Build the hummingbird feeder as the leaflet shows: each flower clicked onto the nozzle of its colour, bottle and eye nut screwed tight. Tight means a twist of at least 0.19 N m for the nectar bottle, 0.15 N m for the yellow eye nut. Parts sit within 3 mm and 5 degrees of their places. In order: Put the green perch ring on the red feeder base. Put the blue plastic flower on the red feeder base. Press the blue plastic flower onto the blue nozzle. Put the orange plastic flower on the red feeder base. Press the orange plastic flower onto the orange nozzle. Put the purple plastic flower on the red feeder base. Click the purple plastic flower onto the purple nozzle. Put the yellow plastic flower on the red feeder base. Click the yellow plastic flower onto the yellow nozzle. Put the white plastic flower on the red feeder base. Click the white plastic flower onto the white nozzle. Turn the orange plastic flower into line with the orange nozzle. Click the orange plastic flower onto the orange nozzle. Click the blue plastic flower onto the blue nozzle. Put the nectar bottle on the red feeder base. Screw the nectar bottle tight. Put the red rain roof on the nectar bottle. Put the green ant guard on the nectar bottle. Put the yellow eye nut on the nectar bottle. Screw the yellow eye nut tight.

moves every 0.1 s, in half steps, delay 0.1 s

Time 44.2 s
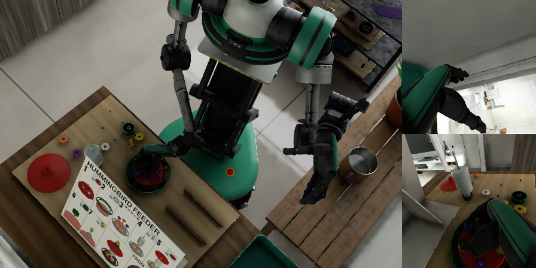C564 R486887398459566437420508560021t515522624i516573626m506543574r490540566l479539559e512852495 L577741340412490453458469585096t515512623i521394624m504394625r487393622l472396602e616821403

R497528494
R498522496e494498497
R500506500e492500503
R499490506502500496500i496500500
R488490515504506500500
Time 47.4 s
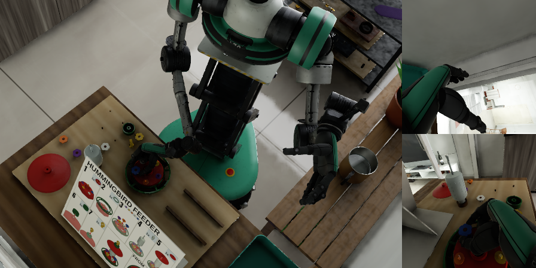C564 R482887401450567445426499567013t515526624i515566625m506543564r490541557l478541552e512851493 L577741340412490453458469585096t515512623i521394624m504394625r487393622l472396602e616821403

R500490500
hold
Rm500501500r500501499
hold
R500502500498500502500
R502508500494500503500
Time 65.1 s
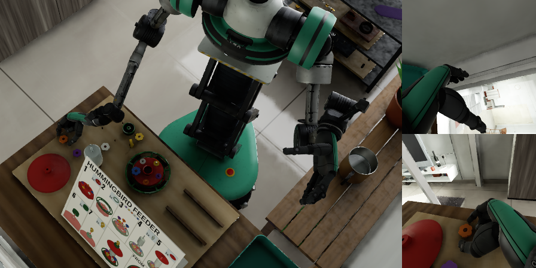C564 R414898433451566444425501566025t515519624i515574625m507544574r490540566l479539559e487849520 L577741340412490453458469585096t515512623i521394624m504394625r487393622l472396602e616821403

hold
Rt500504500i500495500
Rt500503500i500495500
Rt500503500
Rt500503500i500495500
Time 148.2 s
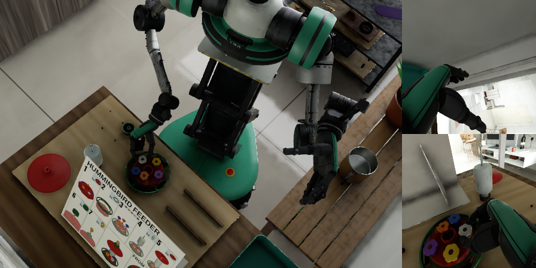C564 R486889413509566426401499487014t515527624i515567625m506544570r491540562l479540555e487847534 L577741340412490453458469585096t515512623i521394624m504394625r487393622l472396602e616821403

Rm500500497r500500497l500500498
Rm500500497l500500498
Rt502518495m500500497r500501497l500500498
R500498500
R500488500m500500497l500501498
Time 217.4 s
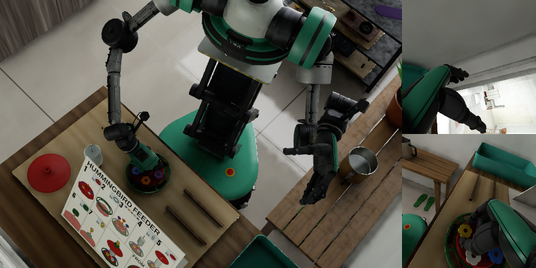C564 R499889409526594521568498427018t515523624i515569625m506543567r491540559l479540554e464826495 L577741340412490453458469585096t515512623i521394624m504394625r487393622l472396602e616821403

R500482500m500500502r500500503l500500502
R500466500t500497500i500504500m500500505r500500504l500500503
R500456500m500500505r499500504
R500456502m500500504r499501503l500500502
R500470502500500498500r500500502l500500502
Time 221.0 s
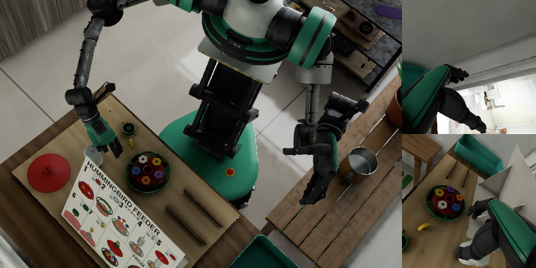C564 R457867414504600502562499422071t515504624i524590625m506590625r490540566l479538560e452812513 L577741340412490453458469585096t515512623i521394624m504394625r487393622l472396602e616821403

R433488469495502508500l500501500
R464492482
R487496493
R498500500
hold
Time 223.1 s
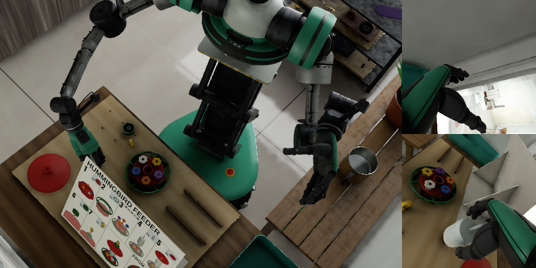C564 R445874408500600499562499421064t515508624i523587625m506586625r490541566l478539560e455815503 L577741340412490453458469585096t515512623i521394624m504394625r487393622l472396602e616821403

Rt500505500i500495500m500495500
Rt500505500i500495500m500495500
Rt500504500i500495500m500495500
Rt500504500i500495500m500495500
Rt500499500i500495500m500496500
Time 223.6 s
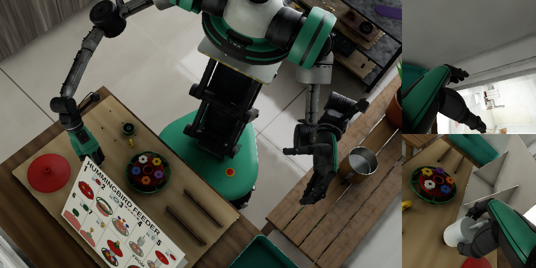C564 R445874408500600499562499421052t515513624i523580625m506580625r490541566l478539560e455815503 L577741340412490453458469585096t515512623i521394624m504394625r487393622l472396602e616821403

Rt500503500i500499500m500499500
Rt501513499i500496500m500497500r500500498l501500498
Rt501522497i499493499m500493498r500500497
Rt501522497i499490499m500491498r500500497l501500497
R500486500t501522496i499487498m500488497r500500497
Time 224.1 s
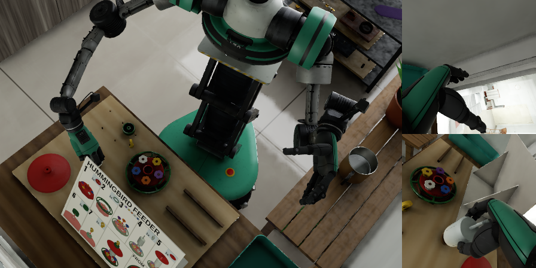C564 R445874408500600499562499421049t515515624i524579625m506579625r490541564l479539557e455815503 L577741340412490453458469585096t515512623i521394624m504394625r487393622l472396602e616821403

R500464500t502522496r500500497l501500498e489480507
R499440510500490502500r500500497l500500498
R495424526500476502500r500500497l500500498
R505420535498462500500
R521424532498450502500r500501497l500501498
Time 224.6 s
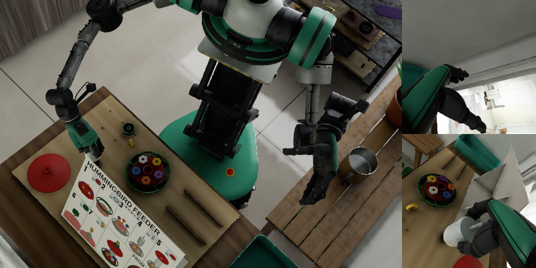C564 R445859412499600498573499432048t515515624i524578625m506578625r490540560l479539554e451809506 L577741340412490453458469585096t515512623i521394624m504394625r487393622l472396602e616821403

R546444521498442502500
R568464503496440502500
R583480490496440502500r499501498l500501498
R588488487496440502500
R584494484498440500500
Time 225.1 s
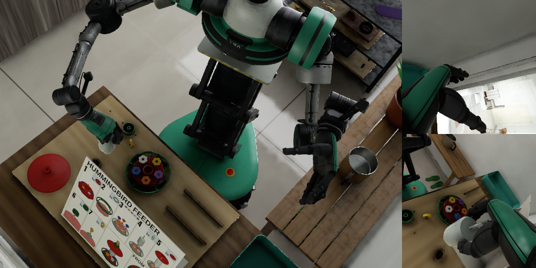C564 R462850413498600493598500478048t515515624i524578625m506578625r490542556l478541551e453808499 L577741340412490453458469585096t515512623i521394624m504394625r487393622l472396602e616821403

R578502482500440500500e524500436
R575510477502442500500e529498429
R571518473504442500500e540498422
R569524471506442501500
R567526470506442503500
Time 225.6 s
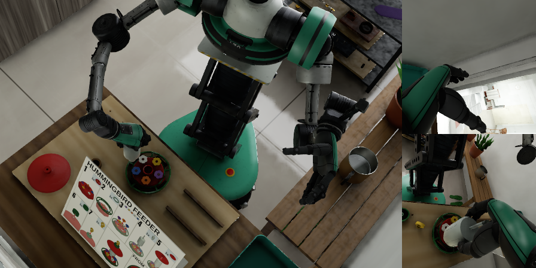C564 R482853407501600495595500532048t515515624i524578625m506578625r490542556l478541551e462808480 L577741340412490453458469585096t515512623i521394624m504394625r487393622l472396602e616820403

R561528474506446503500
R549524477506454503500
R532516485504470502500
R515506493
R502500500500498502500
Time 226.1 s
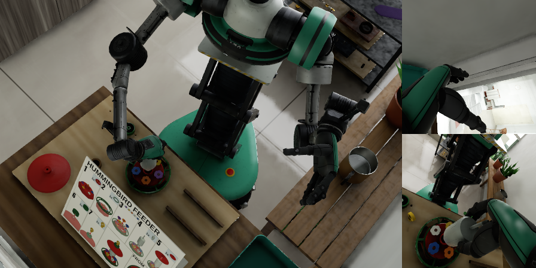C564 R493859402501600499579500562048t515515624i524578625m506578625r490542556l478541551e474807466 L577741340412490453458469585096t515512623i521394624m504394625r487393622l472396602e616821403

hold
hold
R498516498502500500500
R498530498504500500500
R498530498
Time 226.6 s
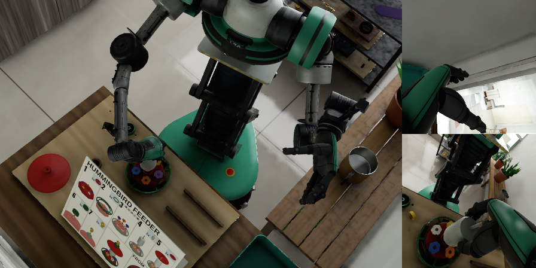C564 R492862402500600501579500562048t515515624i524578625m506578625r490542556l478541551e476808465 L577741340412490453458469585096t515512623i521394624m504394625r487393622l472396602e616821403

R498520500
R500510500
R500504500
hold
hold
R500502500500544500500
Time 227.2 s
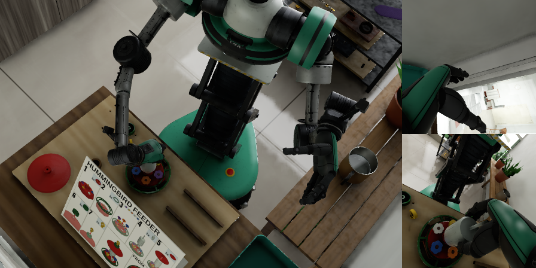C564 R492865402500600501579499562048t515515624i524578625m506578625r490542556l478541551e477808464 L577741340412490453458469585096t515512623i521394624m504394625r487393622l472396602e616821403

R500502500500588500500t503520497i498490499m500491499r500501500e441530569
R498504502500610500500t502519497m500492499
R498502502498612500500t502518497i498491499
R498502500498612500500t501517497
R498502500500612500500i499491499m500493499e454516602
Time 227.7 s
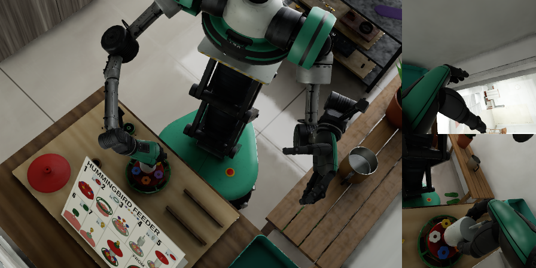C564 R492864402501600501600499497049t516514625i523578625m506578625r490543556l478541551e465815481 L577741340412490453458469586096t515512623i521394624m504394625r487393622l472396602e616821403

R498502502500612500500
R498504502498612500500t501516498i499492499
R500502502498608500500e491520567
R500502502498606500500e515544550
R500504502500608500500
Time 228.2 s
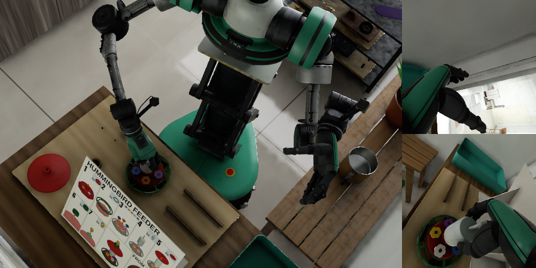C564 R492864402502600499544499410049t515514624i524578625m506578625r490543556l478541551e458821505 L577741340412490453458469586096t515512623i521394624m504394625r487393622l472396602e616821403

R500504502500610500500
R500502500500612500500
R500502500500612502500
R500502500502612502500
R500502502502612500500e563534428
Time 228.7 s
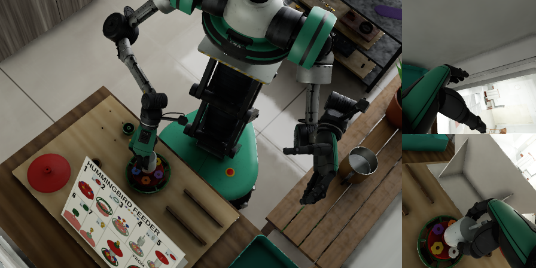C564 R492864402502600497449498414049t515514624i524578625m506578625r490543556l478541551e469833500 L577741340412490453458469585096t515512623i521394624m504394625r487393622l472396602e616821403

R502502502502614500500
R502502500502608502500
R502502500502580502500
R511498495500544500500e509476453
R509500495500526500500e439414450
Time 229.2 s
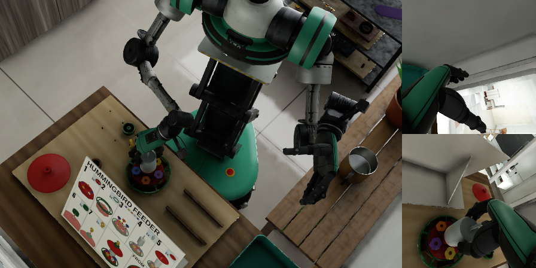C564 R492865402500600497402500482049t514514624i524578625m506578625r490543556l478541551e482836483 L577741340412490453458469585096t515512623i521394624m504394625r487393622l472396602e616821403

R496504504502526500500e428396453
R489506507502528498500e459424466
R498502502502526498500e483450472
R500502500502524498500e493458473
R500502500502524498500e496462476
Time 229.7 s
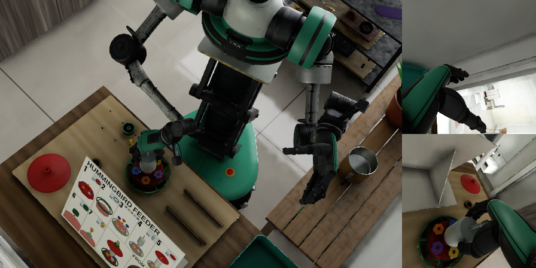C564 R492865402499600497400499501049t514515624i524579625m506579625r490543556l478541551e472819475 L577741340412490453458469585096t515512623i521394624m504394625r487393622l472396602e616821403

R500502500500522498500e500464476
R500502500500538498500e505454466
R502502500500572498500e521436448
R502502500500580500500e531444447
R500500500502548500500
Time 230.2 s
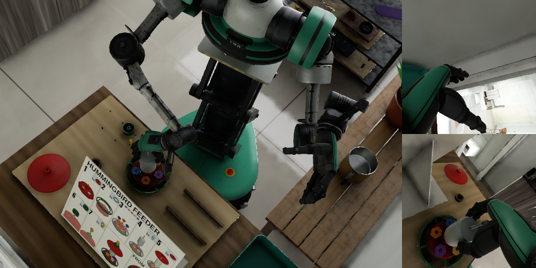C564 R492865402500600497407500537049t515515625i524579625m506578625r490543556l478541551e474807466 L577741341412490453458469585096t515512623i521394624m504394625r487393622l472396602e616821403

hold
hold
Rt502512499i499493500m501494499e498492498
R500502500t501505500i500498500m500498500
R500502500500496500500t499500500i500501500m500501500
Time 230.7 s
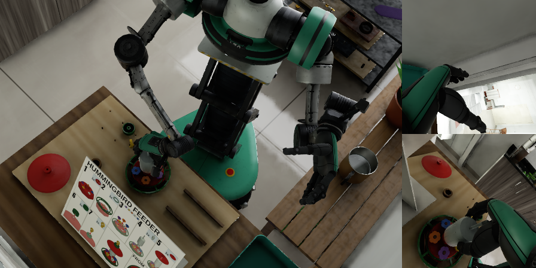C564 R492865402499600499417500555049t515514625i524578625m506578625r490543556l478541551e476803462 L577741340412490453458469585096t515512623i521394624m504394625r487393622l472396602e616821403

R500502500500492498500t500499500i500502500m500502500
R498500500500480498500t500499500i500502500m500502500
R498498500500464500500t500498500i500502500m500502500e481484510
R498498500500432500500t499495500i500505500m500505500r500500501l500500501
R498498498500400500500t499493500i500506500m500506500r500499502l500500503
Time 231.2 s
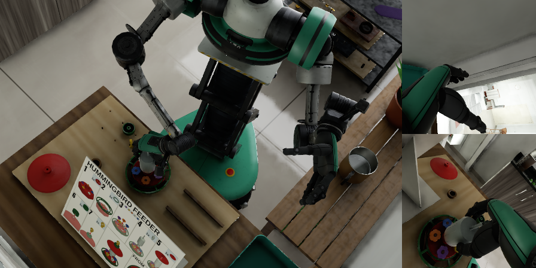C564 R492865402500600499410500543054t516512625i524581625m506581625r490543556l478541551e474801463 L577741340412490453458469585096t515512623i521394624m504394625r487393622l472396602e616821403

R498498498500384500500t499495500r500498506l500499503e436460554
R500498500500380500500t500499500r500499504l501498505
R500498500500380498500l501499503e436460574
R500498500500380498500r500500502l500500503
R500496498500380500500r500500502l500500502e450470581
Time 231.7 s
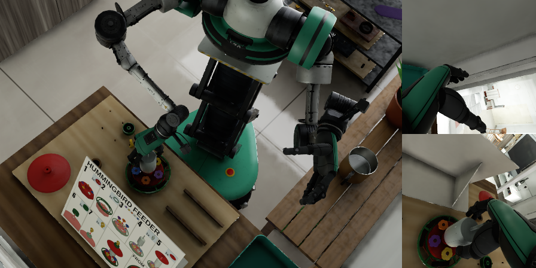C564 R492865402501600499415500447065t515506625i524587625m506587625r490541561l478540556e459791477 L577741340412490453458469585096t515512623i521394624m504394625r487393622l472396602e616821403

R502498498498382500500r500500502
R502498498498392498500r500500502l501500501e472468558
R500498500500406498500r500500502l501500501
R500496500500416498500
R500496498498428498500r500499501l500499501
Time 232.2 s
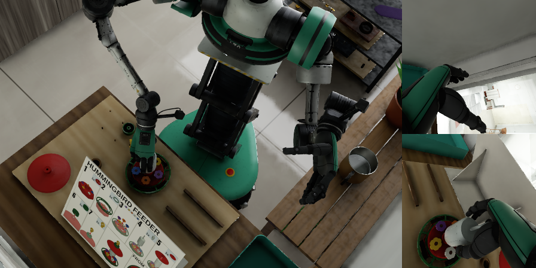C564 R493865402500600501507501400065t515507625i524587625m506587625r490541565l479540559e450782493 L577741340412490453458469585096t515512623i521394624m504394625r487393622l472396602e616821403

R498496496498440498500r500499501
R498498496498444498500e500510500
R498498498500442500500e497546508
R500500500500434500500
R500500502500424498500
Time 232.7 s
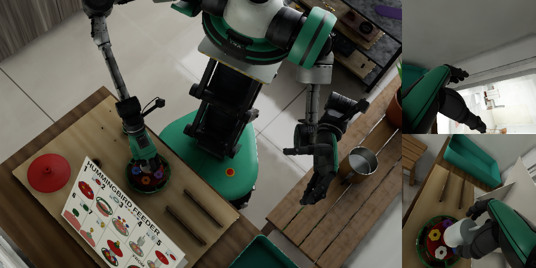C564 R493865402500600500559500420065t515507625i524587625m506587625r490540566l478539560e450787493 L577741340412490453458469585096t515512623i521394624m504394625r487393622l472396602e616821403

R502498500498416498500
R502500502500404500500
R502500502500388500500
R502500502500380500500e562514406
R500500502500378500500
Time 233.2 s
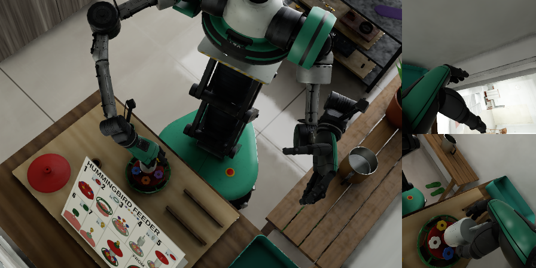C564 R493865402501600499600499493065t515507625i524587625m506587625r490540566l478539560e460796478 L577741340412490453458469585096t515512623i521394624m504394625r487393622l472396602e616820403

R498498502500380502500
R500498502500380502500e587494414
R498498502500378504500
R498498500500386504500
R498498500502428504500
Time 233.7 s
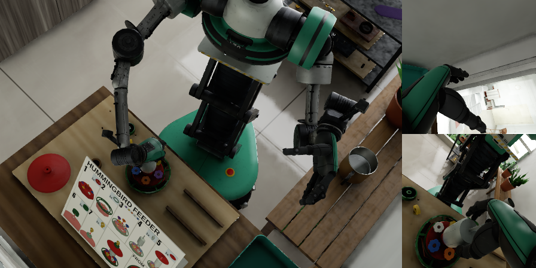C564 R493865403502600498561500579065t515507625i524587625m506587625r490540566l478539560e476796460 L577741340412490453458469585096t515512623i521394624m504394625r487393622l472396602e616821403

R496498500502472504500
hold
hold
hold
hold
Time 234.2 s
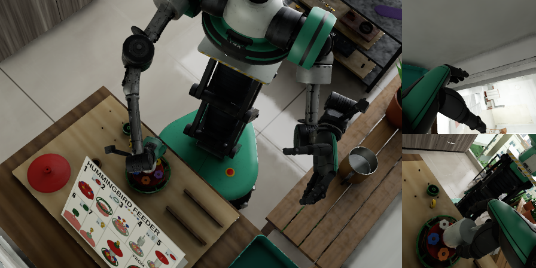C564 R492865403501600500533500595065t515507625i524587625m506587625r490540566l478539560e482795457 L577741340412490453458469585096t515512623i521394624m504394625r487393622l472396602e616821403

Rt500503500i500495500m500495500
hold
Rt500503500i500495500m500495500
Rt500503500i500495500m500495500
Ri500495500m500495500
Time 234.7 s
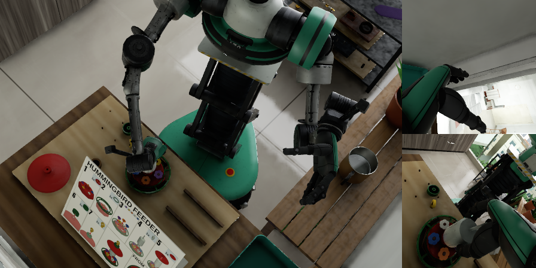C564 R492865403501600500533500595058t515509625i524582626m506582625r490540566l478539560e482795457 L577741340412490453458469585096t515512623i521394624m504394625r487393622l472396602e616821403

Rt500499500i500495500m500495500
Ri500495500m500495500
Ri500498500m501498500
Rt500505499i499498499m500498499
Rt501512499i499496499m500496498r500500497l501501498
Rt501516499i499494499m500494498
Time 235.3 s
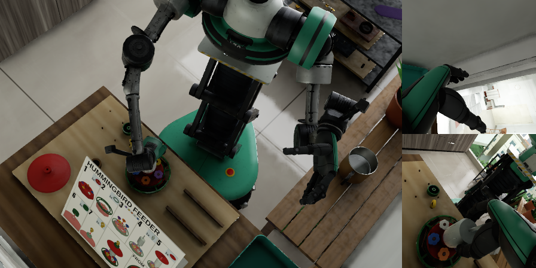C564 R492865403501600500533500595051t515510624i524576625m506576625r490540565l479539559e482795457 L577741340412490453458469585096t515512623i521394624m504394625r487393622l472396602e616821403

Rt501514499i500493499r500500497l501500497
R500498500500524500500t501515498i499491499m500492498r500500497l501500497
R502500500498568500500i499491499e464500521
R502500500498600500500r500500497l500500498
R500500498498610500500t501515499r500500497l500500498
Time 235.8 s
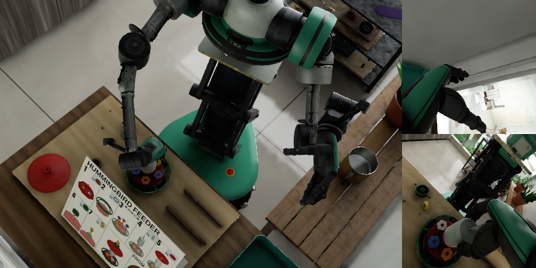C564 R493865403500600499568501574049t515511624i524576625m506575625r490540561l479539555e475795461 L577741340412490453458469585096t515512623i521394624m504394625r487393622l472396602e616821403

R500500498498614498500e418504572
R500498496498614498500r500501498l500501498
R500498496498614500500
R500500498498614500500e434488594
R498500498498610498500r500501499l500501499
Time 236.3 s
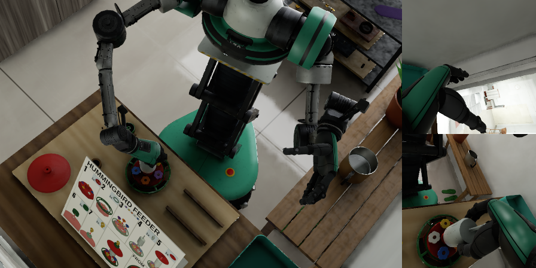C564 R493865402499600499598501481049t514511624i524576625m506575625r490541558l479540552e456795482 L577741340412490453458469586096t515512623i521394624m504394625r487393622l472396602e616821403

R498500498496602498500e461468568
R498498498496594500500e473450550
R498500498498580500500t502515499r499501499l500501499
R498500498498568500500
R500500500500562500500
